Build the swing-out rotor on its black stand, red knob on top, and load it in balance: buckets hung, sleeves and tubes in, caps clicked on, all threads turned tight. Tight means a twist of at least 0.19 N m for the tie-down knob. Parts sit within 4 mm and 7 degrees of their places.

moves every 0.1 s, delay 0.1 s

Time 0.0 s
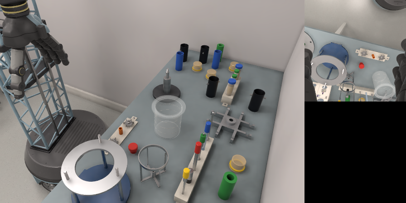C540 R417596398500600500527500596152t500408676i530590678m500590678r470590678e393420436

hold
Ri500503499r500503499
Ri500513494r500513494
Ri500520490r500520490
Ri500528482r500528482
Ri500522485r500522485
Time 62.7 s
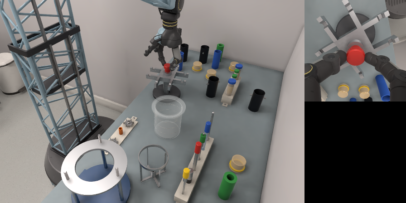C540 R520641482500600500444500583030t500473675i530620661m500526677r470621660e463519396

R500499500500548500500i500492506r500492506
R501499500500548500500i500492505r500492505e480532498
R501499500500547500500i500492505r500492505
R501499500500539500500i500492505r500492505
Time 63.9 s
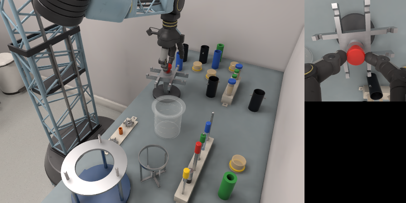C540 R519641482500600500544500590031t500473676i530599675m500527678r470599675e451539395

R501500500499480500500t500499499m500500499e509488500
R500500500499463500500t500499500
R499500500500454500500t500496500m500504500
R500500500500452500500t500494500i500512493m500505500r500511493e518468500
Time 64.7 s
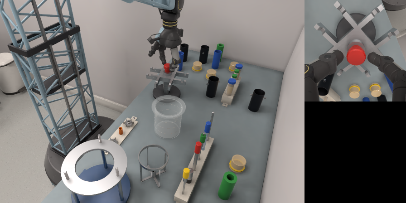C540 R520640482500600500438500578044t500466675i530613667m500533678r470620662e464518396

R500500499500454500500i500506495r500505496e517473507
R500500500500468500500i500505496
R500499500500486500500i500505496
R499500500r500502498
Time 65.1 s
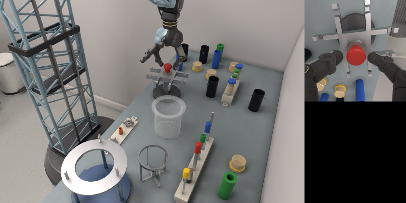C540 R520640482500600499410501543045t500465675i530617664m500533678r470623659e469510398

Ri500505496
Ri500505495
Ri500505495r500503497
Rt500502500i500504496m500498500r500502498
Rt500504500m500496500
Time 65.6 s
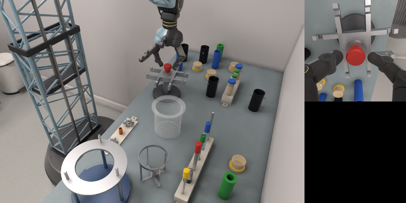C540 R520640482500600499410500543045t500465675i530620661m500533678r470622659e469510398

hold
Rt500504500m500496500
Rt500504500m500496500r500503497
Rt500504501m500496501
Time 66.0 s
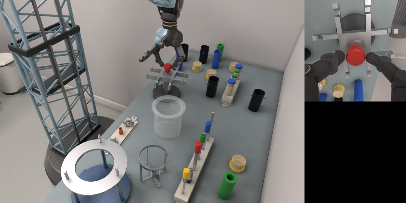C540 R520640482500600499410500543035t500470675i530620661m500529678r470621660e469510398

R500500500500507500500t500504501m500496501
R500500500500524500500t500501500m500497499
R500500500501539500500t500512496i500502498m500481493r500501499
R500500500501545500500t500522491i500498501m500466485r500498502e481528493
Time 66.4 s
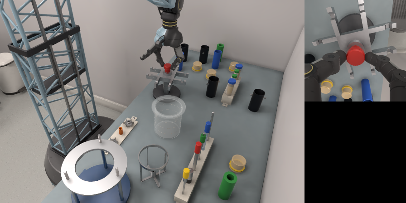C540 R519640482500600499421500562032t500472676i530620661m500527678r470621660e467512397

R500500499500546500500t500527488i500494504m500459479r500494505
R501499500500546500500i500494505m500460480r500492506e482530496
R501499500500546500500t500527489i500496503m500458480r500492506
R501499499500546500500i500498501r500494505
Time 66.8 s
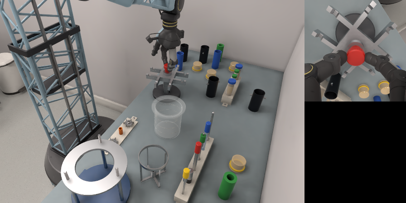C540 R519641482500600500476500597029t500474675i530610669m500526677r470614666e460524395

R501499499500547500500i500499501r500494504e482530500
R501499500500546500500m500458479r500496502e480533501
R501499499500532500500
R501499499499514500500
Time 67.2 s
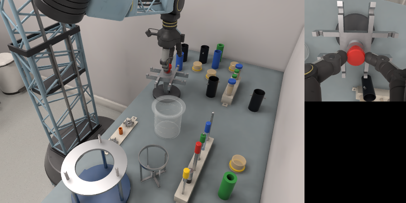C540 R519641482500600501542499591029t500474675i530607671m500526678r470603673e450539395

hold
hold
Rt500522491i500501499m500463484
Rt500510497i500501500m500484495r500503499
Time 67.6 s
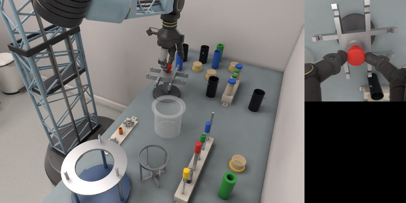C540 R519641482499600500545500589029t500474675i530607671m500526678r470602674e451539395

Rt500499500m500499500r500501500
Ri500501499m500501500
Rt500499500
R501500499500496500500e499501500
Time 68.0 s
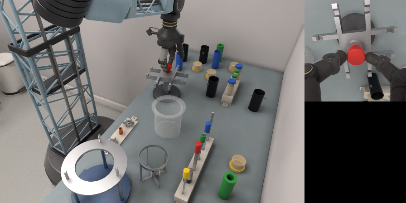C540 R519641482500600500545500589033t500472675i530607671m500529678r470602674e451539395

R501500500500481500500t500497500i500502499m500501500r500505497e505491499
R500500500500465500500t500493500i500507496m500505500r500510494
R500500500500455500500t500492500i500512492m500505500r500515490
R500500500500453500500t500495500i500512491r500510493
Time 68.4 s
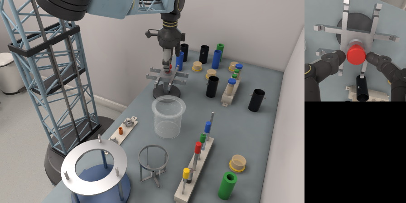C540 R519641482499600500513500599039t500469676i530611668m500531678r470606672e453535394

R500499500500454500500i500510492m500501500r500513490e517471501
R500499501500454500500i500507494r500510492
R499500500500454500500i500504496r500508493
R500500500500454500500i500502498r500506495e517471504
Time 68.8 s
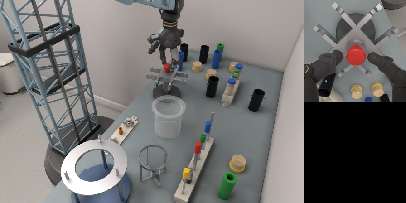C540 R520641482500600500449500586045t500465676i530622659m500534678r470620661e461523395

R500500500500454500500i500504496r500503497
R500499500500462500500i500503497r500505496
R500499500500480500500i500505496
R500500500500494500500i500503497e500500500
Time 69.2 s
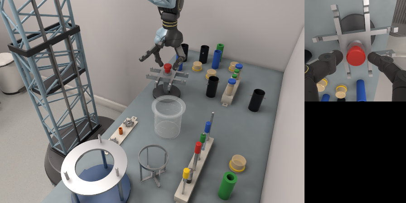C540 R520640482500600499410500543045t500465676i530621661m500534678r470623659e468511398

R499500500r500501499
Ri500504496
Rt500503500i500504496m500496500
Rt500504500m500495500
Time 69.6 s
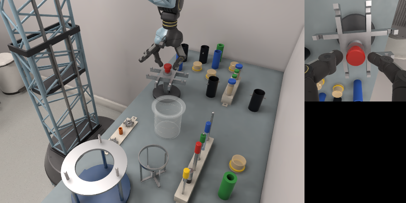C540 R520640482500600499409500542045t500465676i530620661m500533678r470625657e468511398

R499500500t500504500m500495500
Rt500504500m500495500
Rt500504500m500495500
Rt500504500m500495500
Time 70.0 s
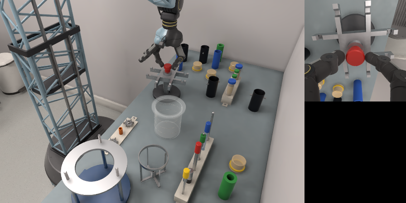C540 R519640482500600499409500542034t500470676i530620661m500527678r470625657e468511398

R500500500500509500500t500504501m500499500
R500500500500527500500t500508498i500503497m500486495r500497502
R500501500501541500500t500518493i500499500m500470487r500494505
R500501500501547500500t500527488i500496503m500457478r500493506e480529493
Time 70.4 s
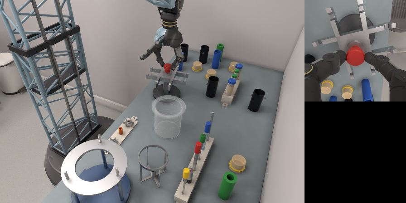C540 R519640482500600499422500563031t500472676i530619662m500526678r470623658e467513397

R500500500500548500500i500494504m500458479r500492506
R501500500500548500500t500526489i500495503m500457479r500492506e481533497
R501499500500547500500i500497502r500492506
R501499499500547500500r500492505
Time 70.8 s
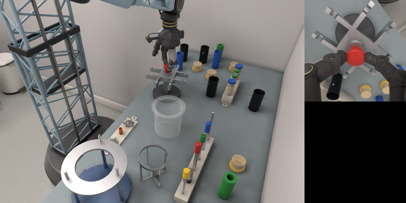C540 R519641482500600500487500599029t500474675i530606671m500525678r470613666e457529394

R501500499500547500500i500502498r500492505e480532500
R501499499499542500500r500492505
R501499499499525500500i500503498r500492505
R501499498499509500500r500492505
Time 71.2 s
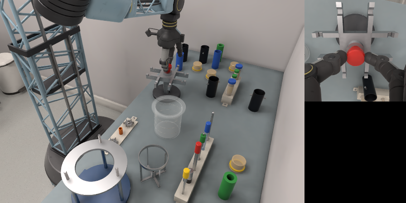C540 R519641482499600500539500592029t500474675i530603673m500525678r470605671e451538395

R501499498
hold
Rt500517494i500502499m500471489r500499500
Rt500504499i500501500m500493498r500501499
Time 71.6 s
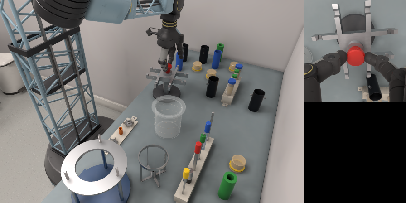C540 R519641482499600500542500591029t500474675i530605672m500526678r470598676e450540395

R501499498500500500500t500499500i500499500m500500501r500502499
Ri500499501m500501500
Rt500499500
Rt500499500m500499499
R501500500500496500500t500496500i500505497m500502499r500502499
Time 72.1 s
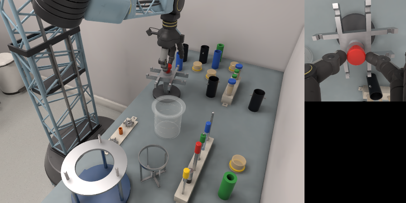C540 R519641482499600500543500590034t500472675i530601675m500529679r470600674e450540395

R500500500500486500500t500494500i500512492m500504499r500511493
R500500500500479500500t500494500i500511493m500505499r500515491
R500500500500485500500i500515489m500503500r500515490
R500500500500494500500i500509493r500513490
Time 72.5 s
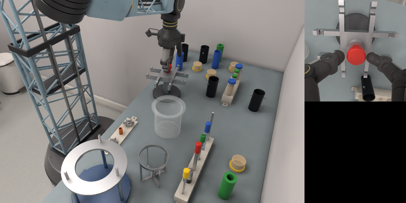C540 R519641482499600500527500596041t500467675i530609670m500532678r470609669e452536394

Ri500506495r500506495
Ri500507494r500506495
R500500501t500502500i500507494m500498500r500508493
R499500502t500504500i500506495m500496500
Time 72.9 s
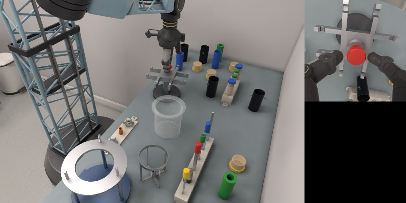C540 R519641482499600500522500598045t500465675i530619662m500533678r470617663e453535394

R498499502m500496500
Rt500504500m500496500
Rt500504500m500496500r500504496
Rt500504500m500496500
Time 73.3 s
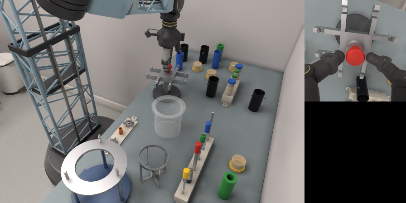C540 R519641482499600500522500597037t500469675i530625657m500530678r470621661e453535394

R500500500500504500500t500504500m500496500
R500500500500514500500t500501500e493513501
R500500500500520500500t500511496i500497503m500481493r500502498
R499501500500515500500t500522492i500493506m500466485r500498501
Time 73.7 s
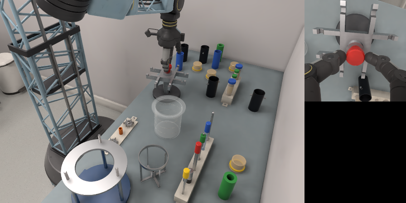C540 R519640482500600500530500595033t500471676i530625657m500527678r470620661e452537394

R500500500t500527489i500491508m500460480r500495504
Rt500525490i500492507m500461482r500494505
Rt500521492i500492506m500468486r500494504
Rt500512496i500496503m500480493r500498502
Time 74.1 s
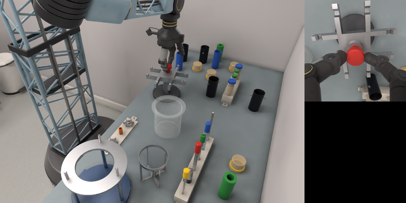C540 R519641482500600500542500591029t500473675i530617664m500525677r470613667e450540395

Rt500503499i500503498m500495499r500502499
Rt500499500i500506496m500501500r500505497
Ri500506495r500503498
Ri500505496
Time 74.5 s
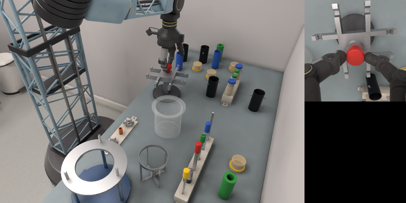C540 R519641482500600500542500591032t500472675i530615666m500527678r470613667e450540395

Rt500499500m500500499
Rt500497500m500503500
Rt500494500i500503498m500505500r500504497
Rt500494500i500504496m500505500r500507494
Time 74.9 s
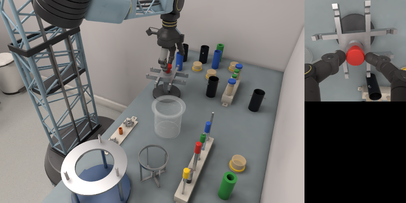C540 R519641482500600500542500591035t500470675i530619662m500528677r470614666e450540395

Ri500504496
Rt500502501i500505496m500498501r500508493
hold
Rt500504500m500496500
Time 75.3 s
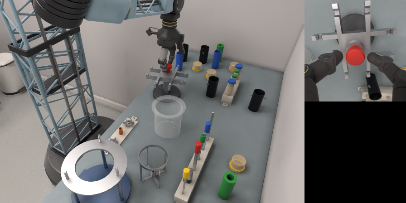C540 R519641482500600500542500591044t500465675i530619662m500533678r470618663e450540395

R500501500t500505500m500495500
Rt500505500m500495500
Rt500505500m500495500r500503497
Rt500502500m500500499
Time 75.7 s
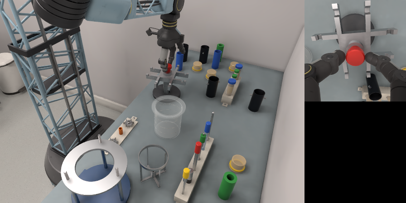C540 R519641482500600500542500591034t500470676i530623659m500528678r470622660e450540395

Rt500507497i500501499m500488496r500502498
Rt500518493i500498502m500472489r500499501
Rt500513496m500479493r500499501
R500499500500501500500t500502500i500501500m500496499r500501500
Rt500498501i500502498m500503501
Rt500498501
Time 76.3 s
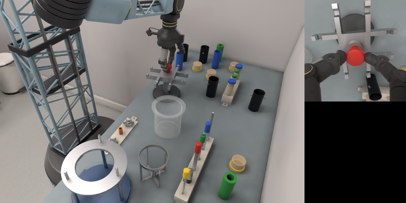C540 R519641482500600500543500590030t500472676i530620661m500526678r470620661e450540395

Rt500498500m500503500
Rt500498500r500502498
Rt500495500i500499501m500504500
Rt500494500i500501499m500504500r500504497
Ri500502499r500505495
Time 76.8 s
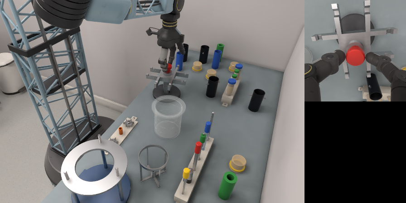C540 R519641482500600500543500590038t500469676i530622659m500530678r470619662e450540395

Rt500498500i500502498r500505495
Rt500505500i500502498m500497500r500504496
Rm500495500
R500500501t500506500m500495500
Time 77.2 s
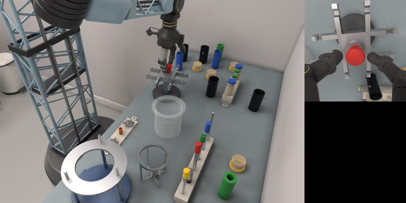C540 R519641482500600500543500590044t500465676i530622659m500532678r470623658e450540395

Rt500506500i500503497m500495500
Rt500506500m500495500
Rt500501499m500495500
Rt500504499m500497499
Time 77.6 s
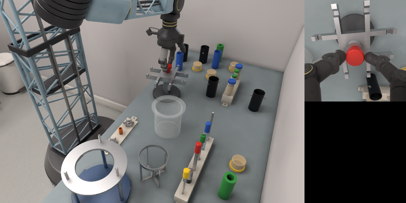C540 R519641483500600500543500590033t500471677i530621660m500527678r470625657e450540395

Rt500514495i500501499m500480493r500496504
Rt500525490i500498502m500466484r500493506
Rt500518493m500475490r500495504
Rt500503499i500501499m500495499r500502498
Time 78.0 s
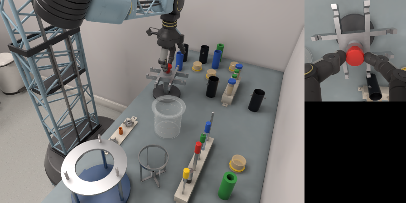C540 R519641483500600500543500590029t500473676i530619662m500525678r470620661e450540395

Rt500498501i500502498m500502501r500505495
Rt500498501m500502501r500505496
Rt500498500i500501499m500502500
Rt500498500i500499501m500502500
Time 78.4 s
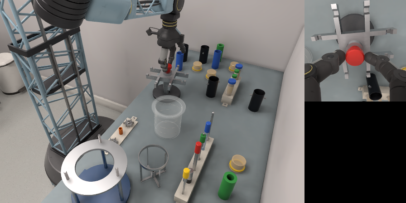C540 R519641483500600500543500590034t500470677i530620661m500527679r470625657e450540395

Rt500495500m500504500
Rt500494500i500502498m500506500
Rt500496500i500504497
Rt500498499
Ri500503497
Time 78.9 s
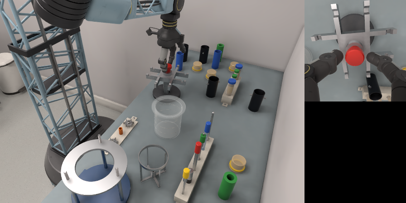C540 R519641483500600500543500590044t500465677i530621660m500532678r470625657e450540395

Rt500504499m500496499
Rt500505500m500494500
Ri500501499
Rt500505500m500495500
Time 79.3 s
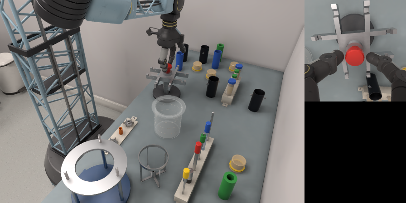C540 R519641483500600500543500590039t500468676i530624657m500529678r470625657e450540395

Rt500505500m500495500
Rt500505500m500494500
Rt500502499m500497499
Rt500512496i500496504m500481493r500496504
Rt500522491i500493506m500466484r500493506
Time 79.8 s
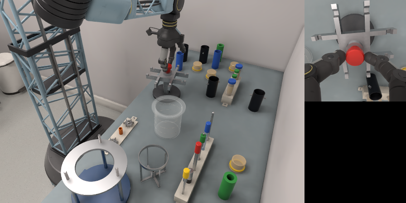C540 R519641483500600500543500590032t500471676i530624657m500526679r470625657e450540395

Rt500517494i500495504m500475490r500496504
Rt500503499i500502498m500495499r500502498
Rt500498501i500505495m500502501r500505496
Rt500498501m500502501
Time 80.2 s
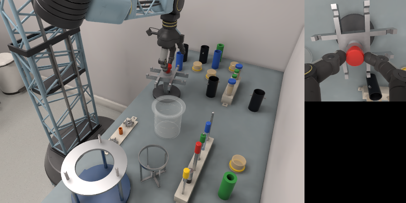C540 R519641483500600500543500590032t500471676i530622659m500526678r470622659e450540395

Rt500498500m500502500
Rt500498500m500502500
R500500500500495500500t500495500m500505500
R500500500500478500500t500494500i500501500m500507500
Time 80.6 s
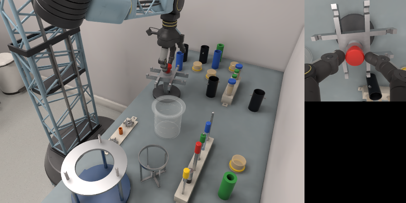C540 R519641483500600500543500590036t500469676i530624657m500528679r470624657e450540395

R500500500500462500500t500496500m500505500
R500500500500454500500e519469500
R500499501500453500500
R499499500500453500500
